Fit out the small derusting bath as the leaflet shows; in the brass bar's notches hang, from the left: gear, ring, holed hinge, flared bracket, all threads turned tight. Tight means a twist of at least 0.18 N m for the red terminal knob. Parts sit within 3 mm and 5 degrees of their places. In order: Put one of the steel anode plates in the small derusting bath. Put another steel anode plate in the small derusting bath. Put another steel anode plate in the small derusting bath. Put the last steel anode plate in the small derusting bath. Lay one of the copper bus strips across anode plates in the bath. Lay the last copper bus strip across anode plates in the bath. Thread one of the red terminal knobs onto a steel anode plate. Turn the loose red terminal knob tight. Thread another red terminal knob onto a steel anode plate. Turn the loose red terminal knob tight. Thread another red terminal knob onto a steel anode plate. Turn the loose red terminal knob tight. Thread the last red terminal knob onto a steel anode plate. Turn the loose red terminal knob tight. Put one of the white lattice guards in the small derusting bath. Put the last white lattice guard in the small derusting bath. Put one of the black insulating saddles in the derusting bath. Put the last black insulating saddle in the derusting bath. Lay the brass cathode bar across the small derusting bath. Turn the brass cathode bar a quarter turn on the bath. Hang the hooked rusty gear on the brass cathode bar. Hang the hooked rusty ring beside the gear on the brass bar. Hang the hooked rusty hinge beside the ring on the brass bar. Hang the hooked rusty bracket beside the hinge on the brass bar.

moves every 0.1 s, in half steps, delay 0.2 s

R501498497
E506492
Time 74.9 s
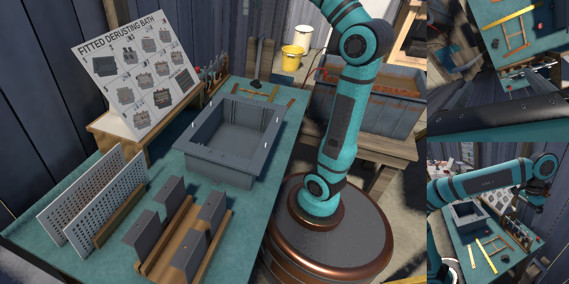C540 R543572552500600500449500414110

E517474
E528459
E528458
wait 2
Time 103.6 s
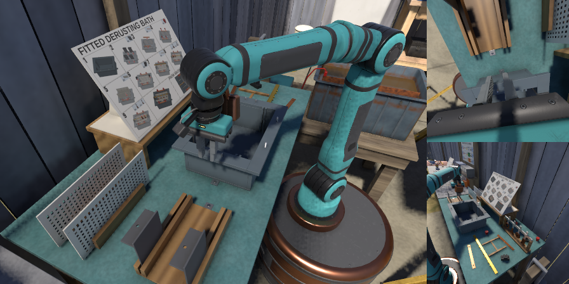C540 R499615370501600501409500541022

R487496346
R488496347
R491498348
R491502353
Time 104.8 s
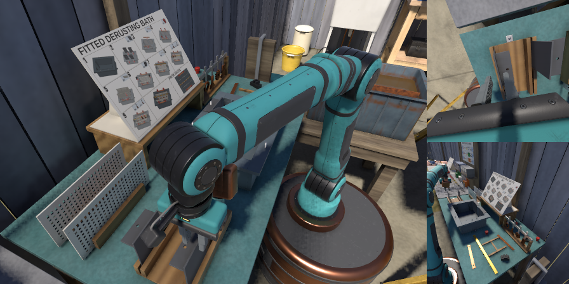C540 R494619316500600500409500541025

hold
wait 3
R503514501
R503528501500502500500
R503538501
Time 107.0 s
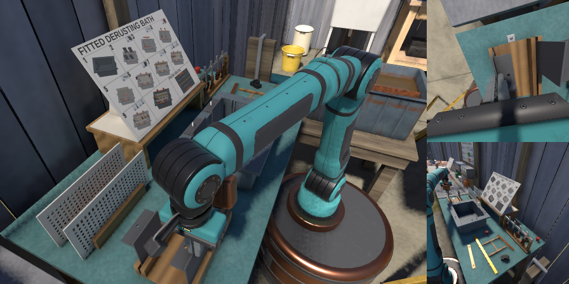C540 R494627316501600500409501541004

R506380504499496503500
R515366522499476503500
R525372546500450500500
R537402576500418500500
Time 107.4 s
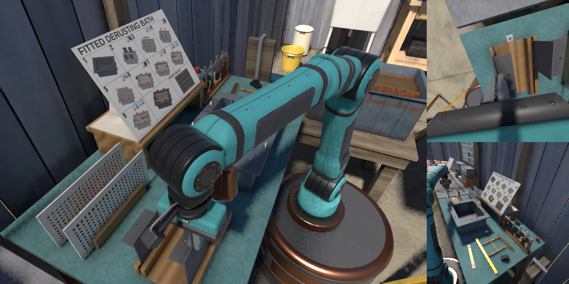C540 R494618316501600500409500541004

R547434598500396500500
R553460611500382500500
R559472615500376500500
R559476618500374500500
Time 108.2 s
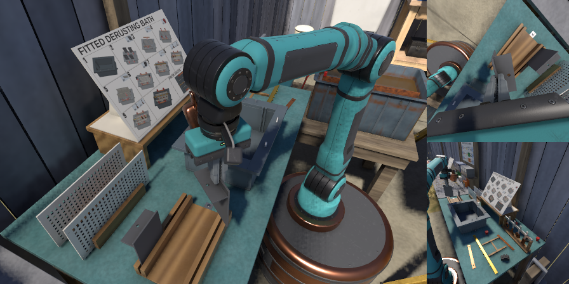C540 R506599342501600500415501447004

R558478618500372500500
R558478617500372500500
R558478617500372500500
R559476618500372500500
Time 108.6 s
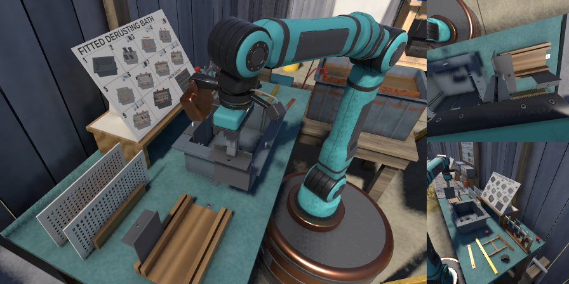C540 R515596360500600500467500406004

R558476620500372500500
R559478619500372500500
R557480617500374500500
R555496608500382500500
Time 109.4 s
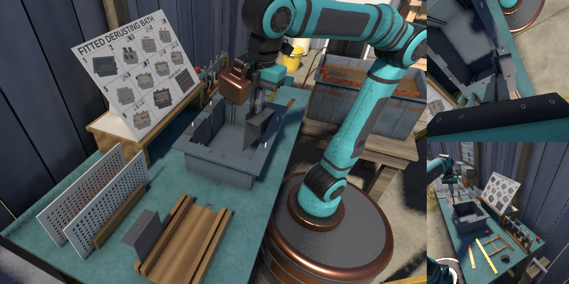C540 R531593394500600500582500443004

R513612500
R517590494
R519568494
R515540495
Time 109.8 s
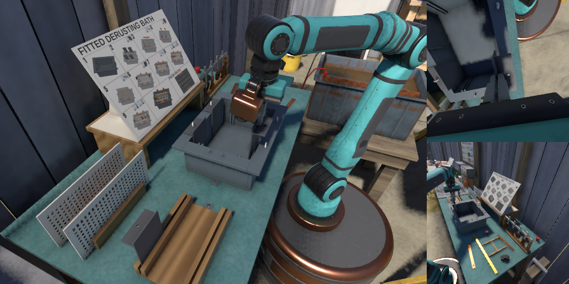C540 R534608399500600500591500459004

R510520498
hold
hold
hold
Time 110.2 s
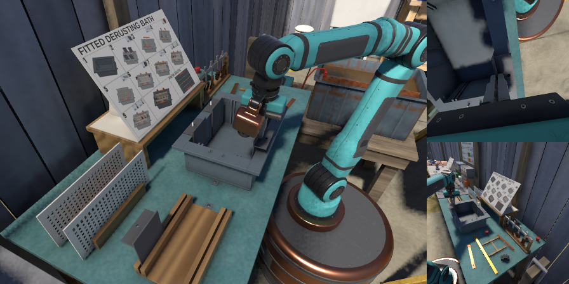C540 R536617398500600500591500459004

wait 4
R503502501
R504508500
R504514500
R504514498
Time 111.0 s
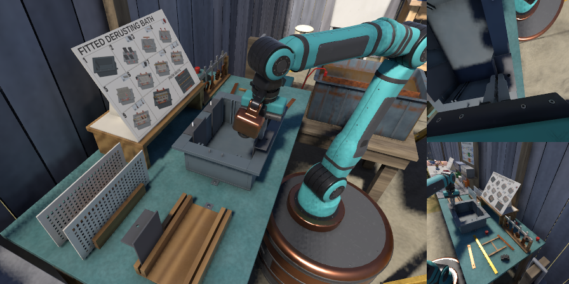C540 R536618398500600500591500459004

R502508499
hold
hold
hold
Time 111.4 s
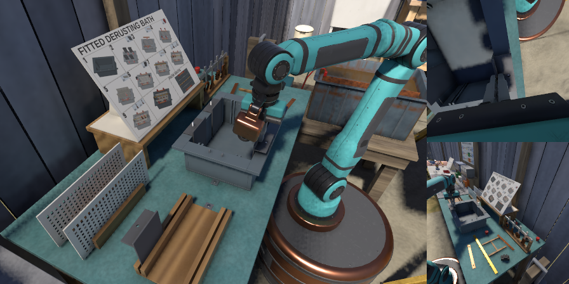C540 R536621398500600500591500459004

R503504501
R503510501
R503518501
R502520499
R502514499
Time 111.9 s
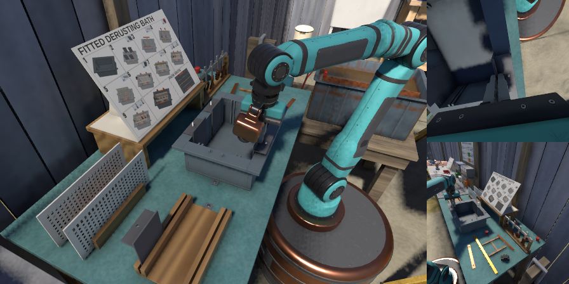C540 R536622398500600500591500459004

hold
hold
hold
R503500501500500500512
hold
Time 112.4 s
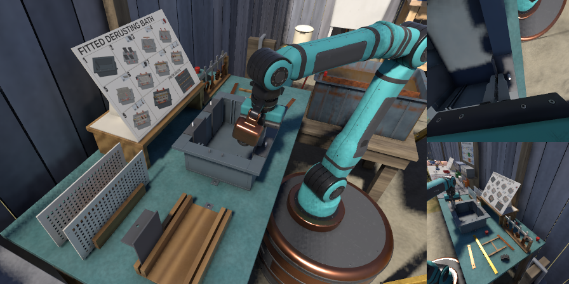C540 R536624398500600500591500459004

hold
hold
hold
hold
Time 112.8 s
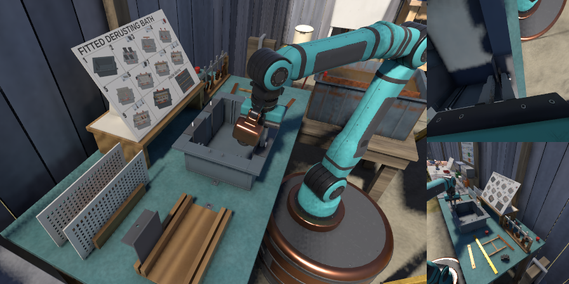C540 R536625398500600500591500459016

hold
R504498498
hold
R503498497
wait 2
R502480499
R498462496
R481446478
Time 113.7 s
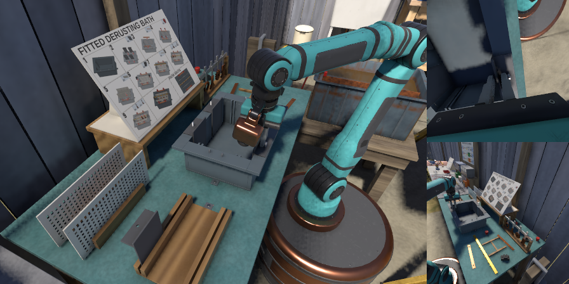C540 R536625398500600500591500459016

R457442454
R431456426
R412472408
R401488398
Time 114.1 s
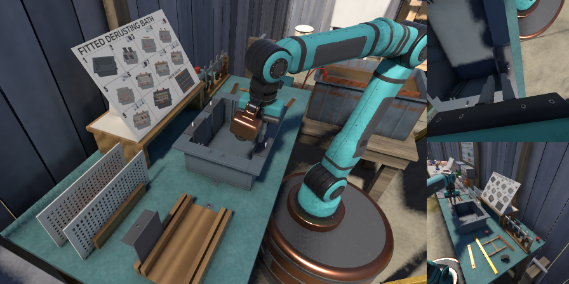C540 R533617394500600500591500459016

R398494395500500500503
R397498393
R397496393500500500503
R397498393
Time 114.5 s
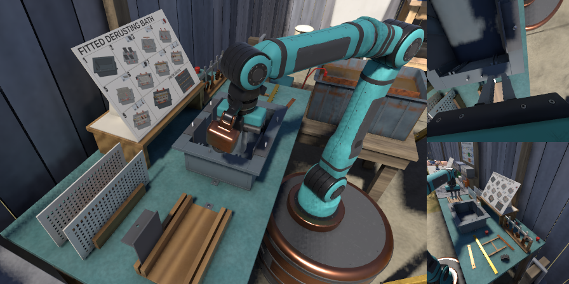C540 R518615380500600500591500459019

R397496393
R397496393
R399496392498500501504
R397498393
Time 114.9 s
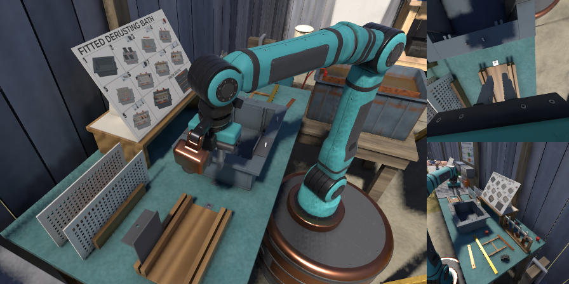C540 R502615363501600501591500459020

R398498395
R398498395
R399498394
R400500396
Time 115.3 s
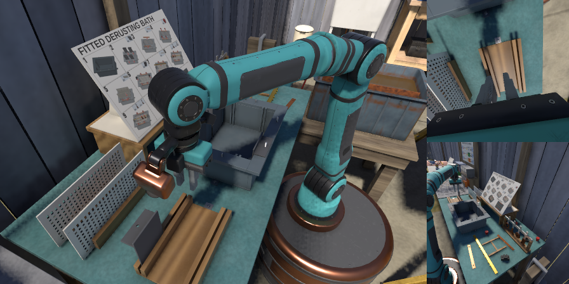C540 R486615347501600500591499459024

R408508403501500502503
R433524429
R459536457
R483530481
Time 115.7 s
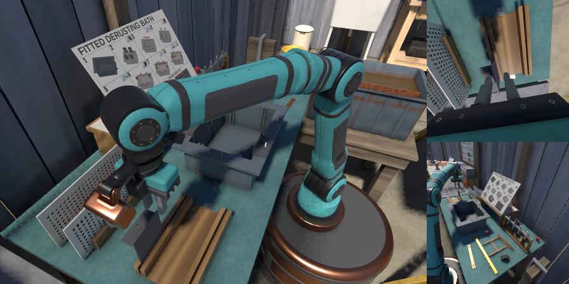C540 R471615332501600500591500459027

R496516495
R502506499
hold
hold
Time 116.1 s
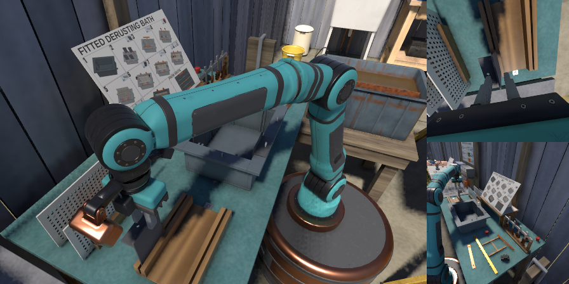C540 R467620328500600501591500459027

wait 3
R503496501
hold
hold
R503496503
hold
hold
R503496501
R503498501
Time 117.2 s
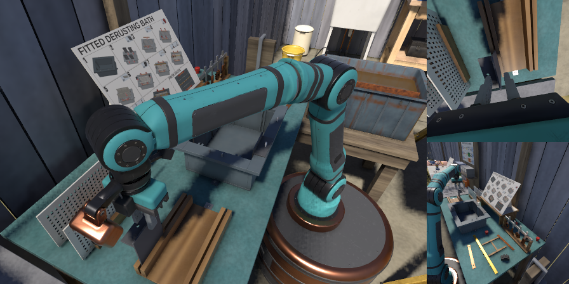C540 R467620328500600500591500459027

R503512501
R503526501
R503536501
R503536501
hold
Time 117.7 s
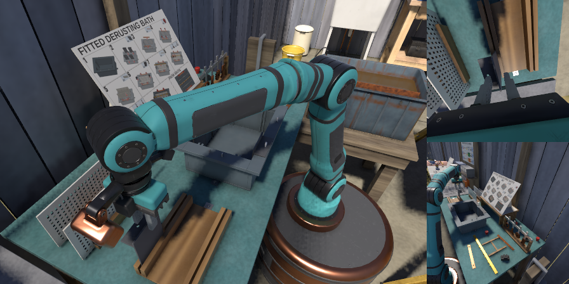C540 R467622328500600501591500459027

R504512500
hold
hold
R503498501
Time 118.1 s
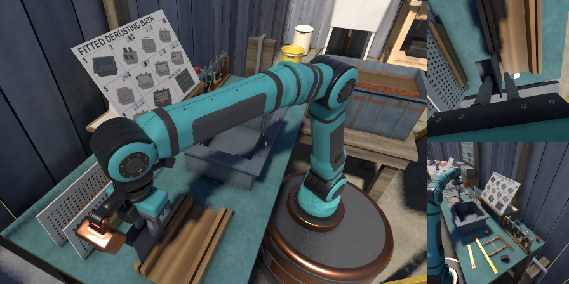C540 R467626328500600501591500459027

R503498501500500500473
hold
hold
hold
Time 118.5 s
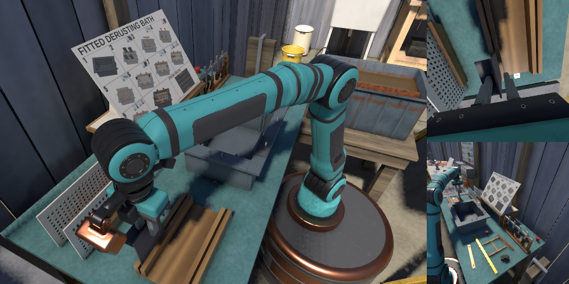C540 R467627328500600500591500459015

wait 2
R503476501
R503452501
R503410501
R503374503498502501500
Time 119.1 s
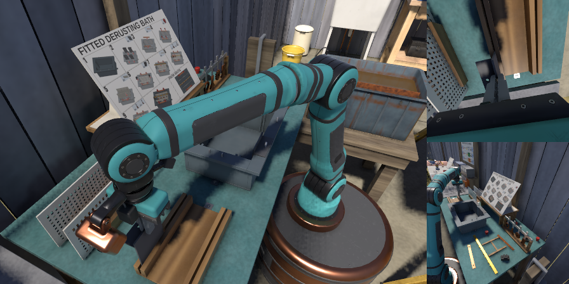C540 R467626328500600501591500459004

R512352512500510500500
R522348525500522500500
R543366551500544500500
R563390578500566500500
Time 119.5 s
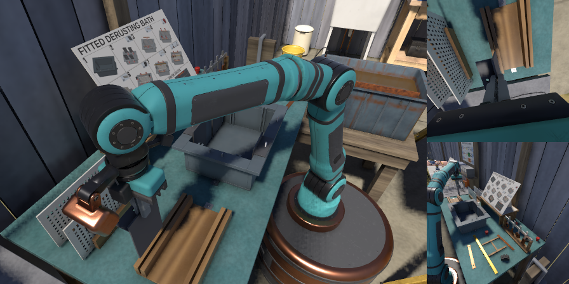C540 R467609329500600500590500457004

R582424601501586502500
R592452616501600502500
R598474622501606502500
R599486624500608500500
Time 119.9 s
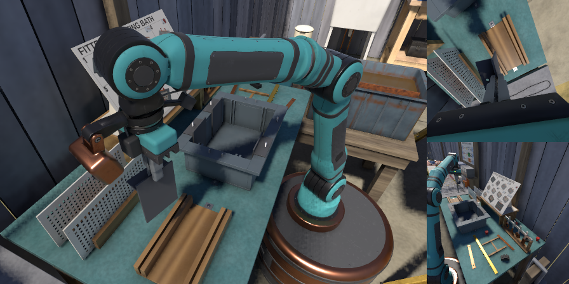C540 R476593340501600500571500430004

R600490625500608500500
R600490626500608500500
R602490625502610501500
R602490625502610500500
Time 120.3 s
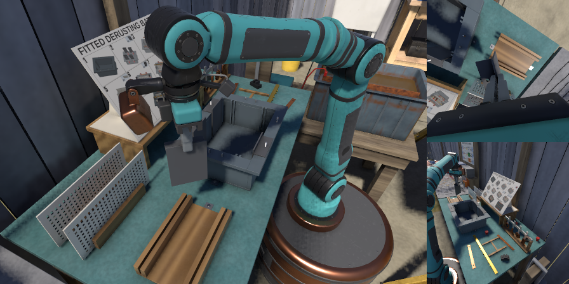C540 R490592358501600500522500402004

R603492625502610500500
R602492625502608500500
R601492627502608499500
R601492626502608499500
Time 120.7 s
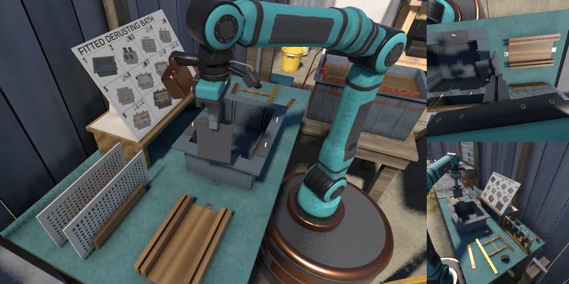C540 R505591377501600499465500406004

R601492625501610502500
R600492625501610502500
R601490625502610501500
R600490626501608498500
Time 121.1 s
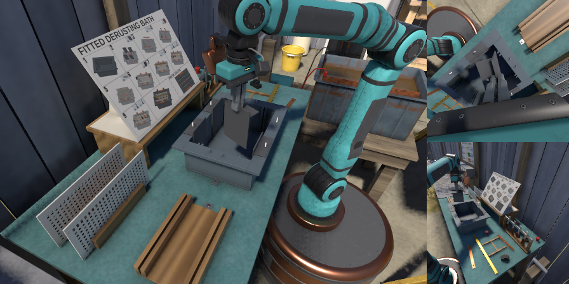C540 R520591396500600499420500440004

R601490625501608498500
R599494623501608498500
R594506617502602500500
R584524604502592500500
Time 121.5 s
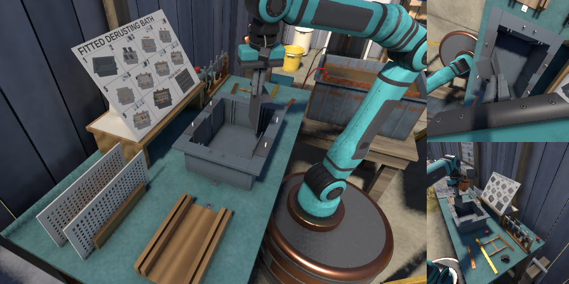C540 R535590415500600499400500493004

R560564573502564500500
R537600540502538499500
R522618513
R513616501
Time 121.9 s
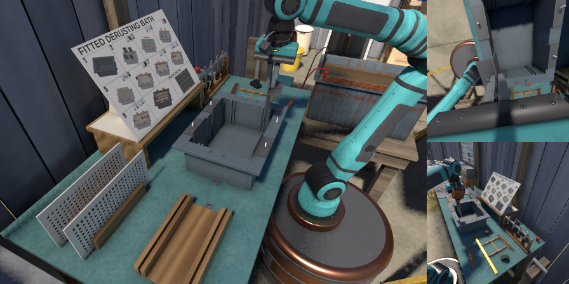C540 R547596430500600499407500537004

R515594495
R517570494
R515542493
hold
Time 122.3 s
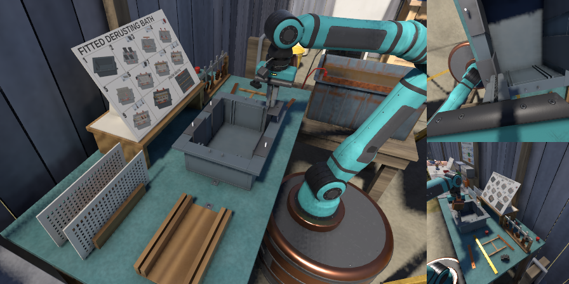C540 R549613431500600500409500541004

hold
hold
R502496499
hold
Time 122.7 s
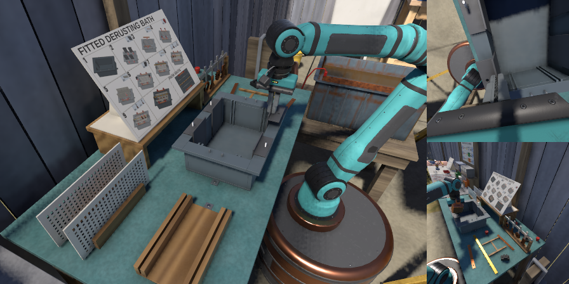C540 R551617430500600500409500541004

hold
hold
hold
R501496497
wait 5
R499504498
R499510498
R499516498
R501514497
hold
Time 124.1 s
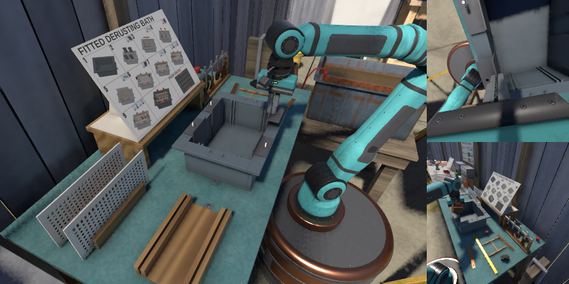C540 R550618430500600500409500541004

hold
hold
R502498499
hold
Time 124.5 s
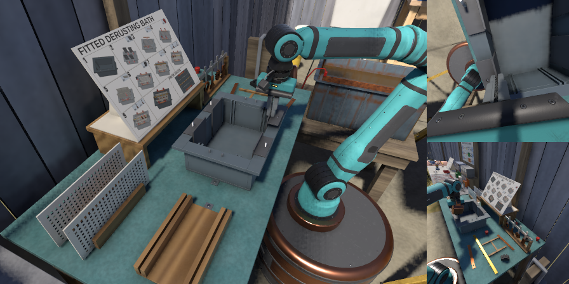C540 R550620430500600500409500541004

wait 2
R500504500
R500510500
R502518499
R502520499
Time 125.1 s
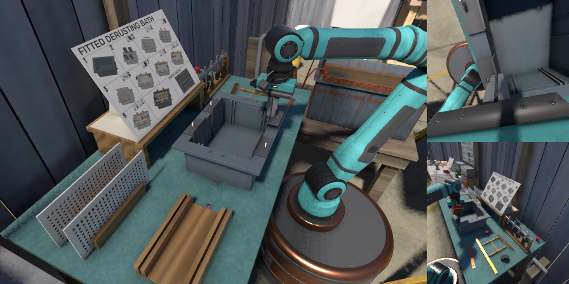C540 R550621430500600500409500541004

hold
R502506499
hold
hold
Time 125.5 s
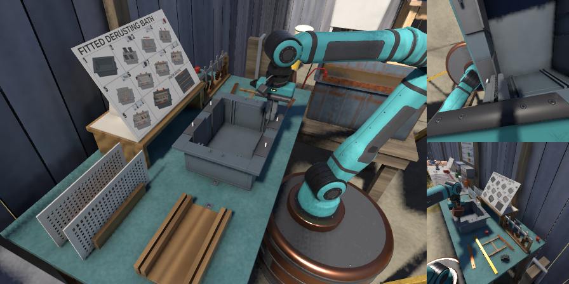C540 R550624430500600500409500541004

hold
R502500499500500500512
hold
hold
hold
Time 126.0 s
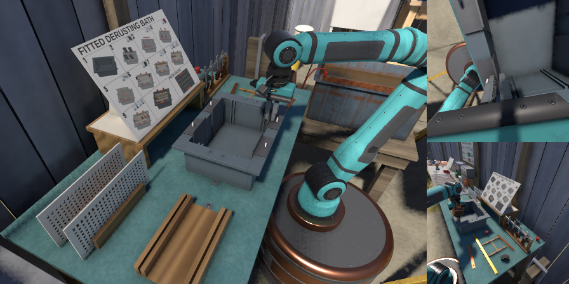C540 R550624430500600500409500541016

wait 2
R499478498
R503456501
R513434523
R527430549500502500500
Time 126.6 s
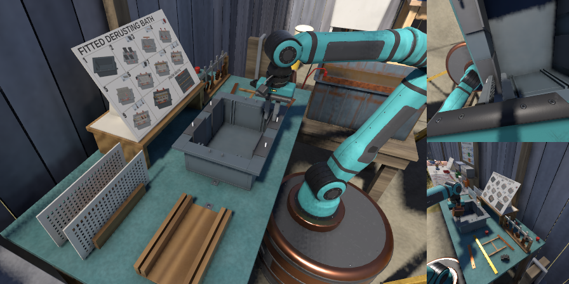C540 R550624430500600500409500541016

R543460581500504500500
R555496602500508500503
R561528613502508499500
R561542615502508499500
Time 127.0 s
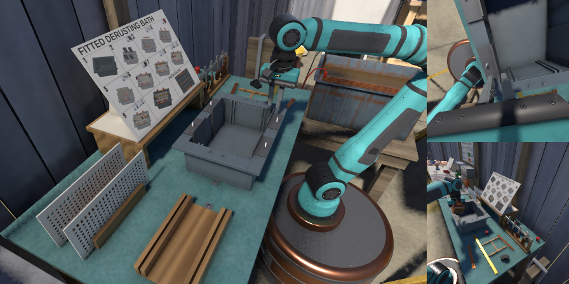C540 R554615437500600499409500542016

R558544612503508501505
R557546610503508501500
R557546608504508500504
R556546608504508498500
